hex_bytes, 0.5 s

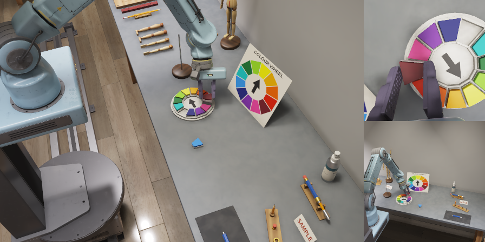R 9 871 881, -1 87 -49, -100 1 4, 29. Camera 1576, -5 75 66, 100 7 0

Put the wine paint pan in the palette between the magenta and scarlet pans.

7888018387958068B9AAE
